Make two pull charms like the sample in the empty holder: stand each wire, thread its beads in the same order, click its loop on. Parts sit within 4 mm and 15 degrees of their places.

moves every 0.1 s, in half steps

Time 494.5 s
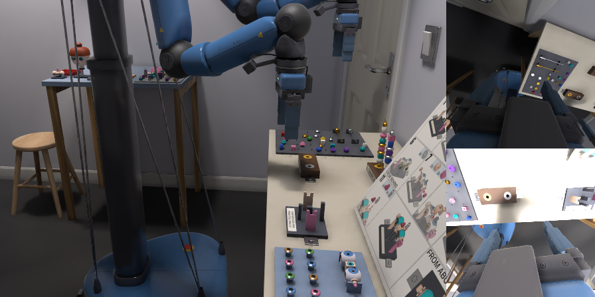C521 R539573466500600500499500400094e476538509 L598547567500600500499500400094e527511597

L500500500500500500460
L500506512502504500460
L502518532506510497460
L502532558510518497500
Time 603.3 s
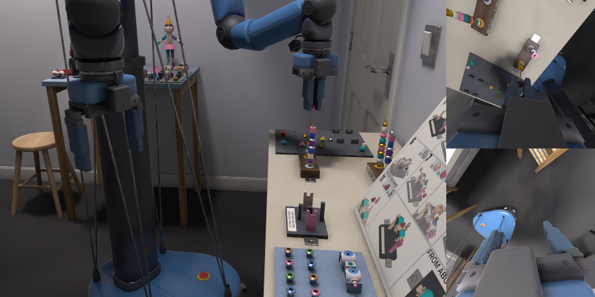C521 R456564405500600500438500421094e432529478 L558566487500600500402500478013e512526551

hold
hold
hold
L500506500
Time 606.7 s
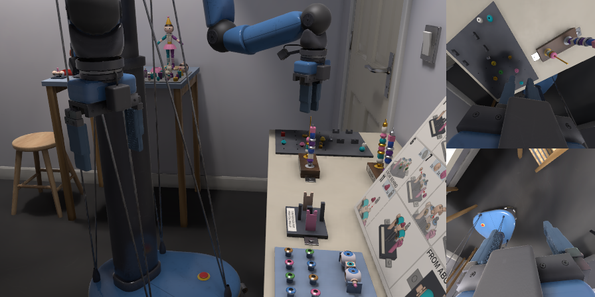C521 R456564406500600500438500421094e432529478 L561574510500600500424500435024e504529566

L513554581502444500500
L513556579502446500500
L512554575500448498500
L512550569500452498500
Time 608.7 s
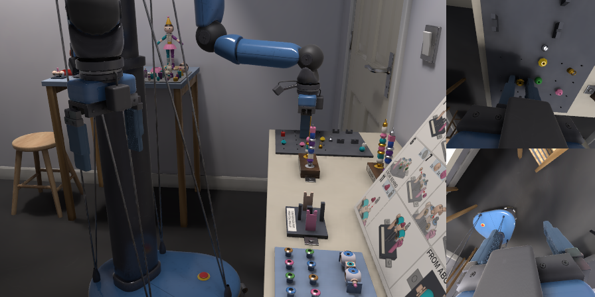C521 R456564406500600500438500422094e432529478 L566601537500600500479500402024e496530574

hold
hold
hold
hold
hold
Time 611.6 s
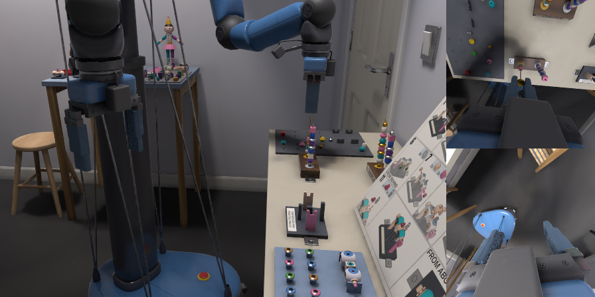C521 R456564406500600500438500422094e432529478 L557568488500600500478500402015e512526551

L500518500
L500520500
L500536500
L500554500
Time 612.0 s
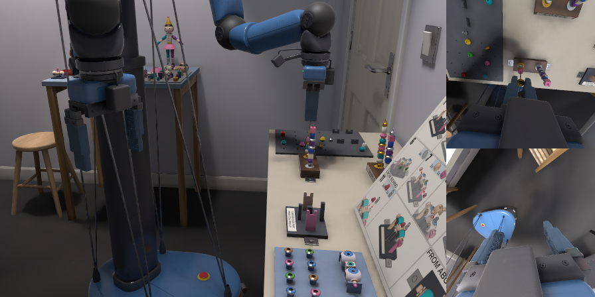C521 R456564406500600500438500422094e432529478 L557574488500600500478500402015e511526552

L500556502
L500546502500500498511
L500524500
hold
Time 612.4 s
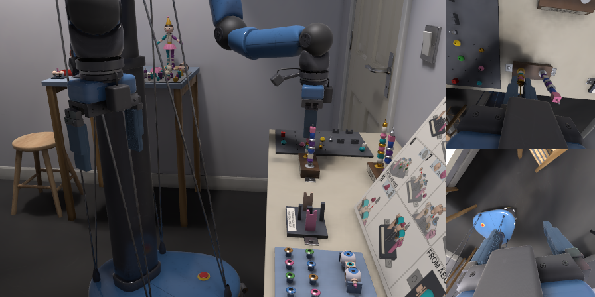C521 R456564406500600500438500422094e432529478 L557584488500600500478500402020e511526553

hold
hold
hold
L500478502
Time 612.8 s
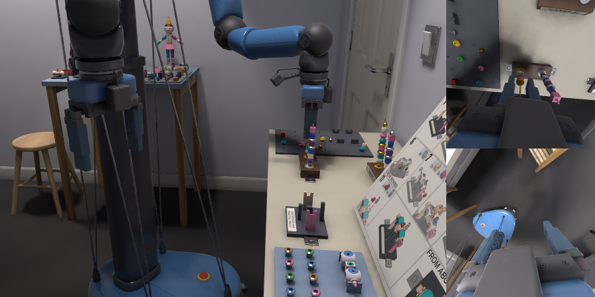C521 R456564406500600500438500422094e432529478 L557583488501600500478500402026e511526553

L500454502
L504434501500498502500
L508428503500496502500
L523450509500488500500
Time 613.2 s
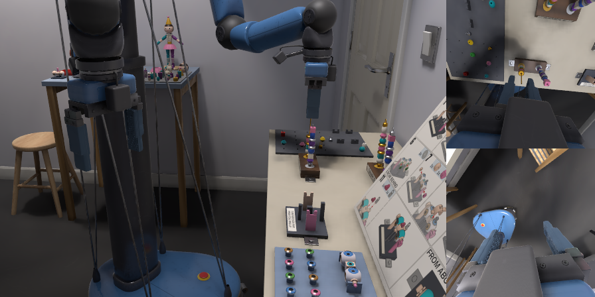C521 R456564406500600500438500422094e432529478 L559569488500600500481500402026e512526552

L541480517500478500500
L560506526500466500500
L575526534500458500500
L582540537500454500500
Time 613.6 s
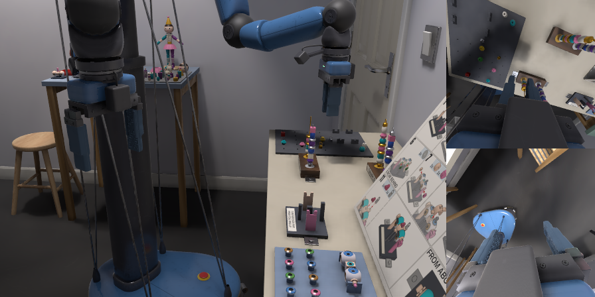C521 R456564406500600500438500422094e432529478 L573572494500600500508500400026e517525551

L582550535500452500500
L577556532502450500500
L575560530500452498500
L571560531500454498500
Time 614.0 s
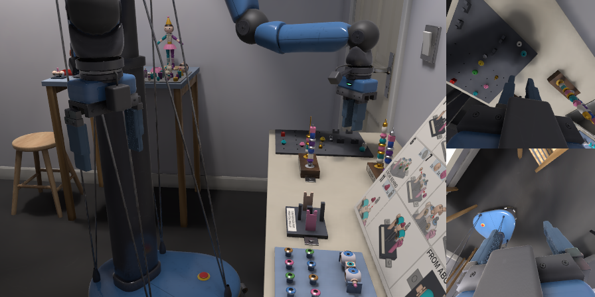C521 R456564406500600500438500422094e432529478 L590585502500600500544500410026e526522550

L565558529500458500500
L545550520500470498500
L524540511500484498500
L508524503500494498500
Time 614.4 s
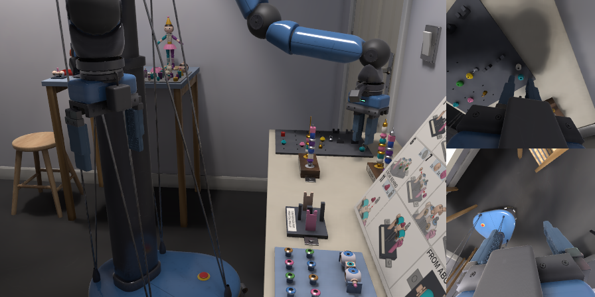C521 R456564406500600500438500422094e432529478 L599595505499600500560500420026e534518548

L502506500
hold
L500498500500500500500
L500500500
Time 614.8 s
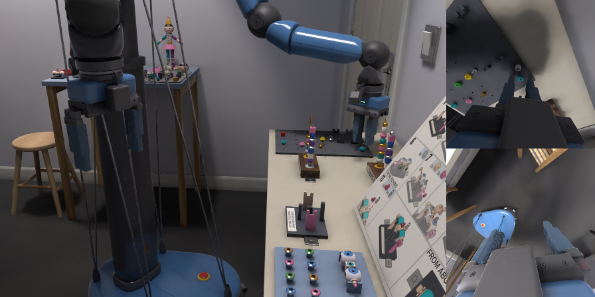C521 R456564406500600500438500422094e432529478 L599595505500600500561500420026e534517548

hold
L500502500
L500510500
L500520500
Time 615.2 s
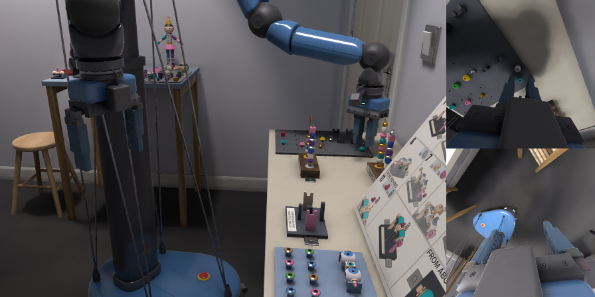C521 R456564406500600500438500422094e432529478 L599597505500600500561500420026e534517548

L498526500
L500524500
L500514500
hold
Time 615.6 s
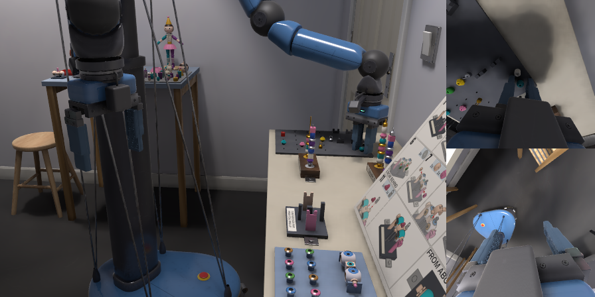C521 R456564406500600500438500422094e432529478 L599601505500600500560500420026e536516547

hold
L500498500500500500474
hold
hold
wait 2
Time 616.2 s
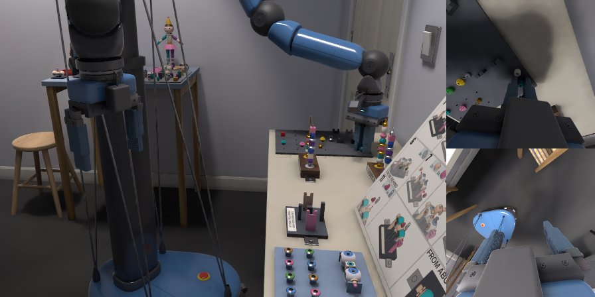C521 R456564406500600500438500422094e432529478 L599601505500600500560500420014e536516547

hold
hold
hold
L498480500
L494460497
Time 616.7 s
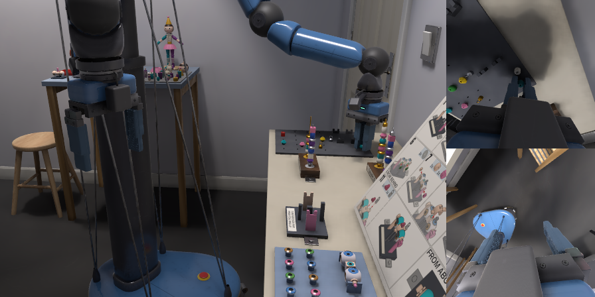C521 R456564406500600500438500422094e432529478 L599598505500600500561500420014e535517547

L477450491
L459446483
L444440477
L436436473
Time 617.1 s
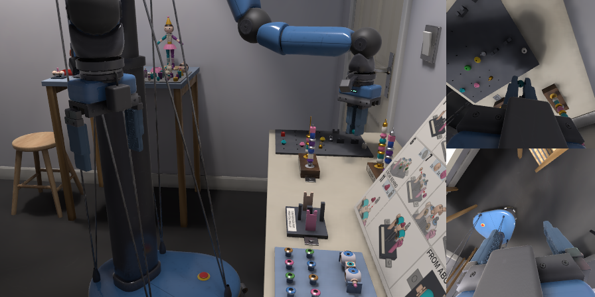C521 R456564406500600500438500422094e432529478 L589585501500600500560500420014e527521550

L433434471
L433434471
L431438471
L427444470
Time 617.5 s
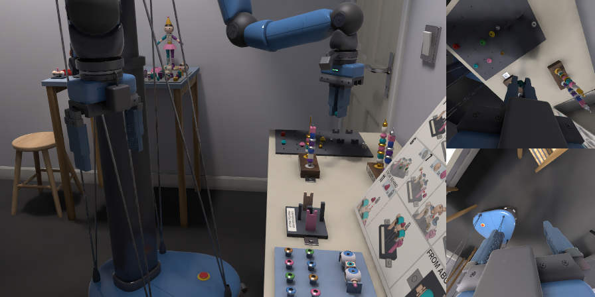C521 R456564406500600500438500422094e432529478 L574571495500600500560500420014e519524551

L423458468
L421474467
L433490471500500500500
L455498480
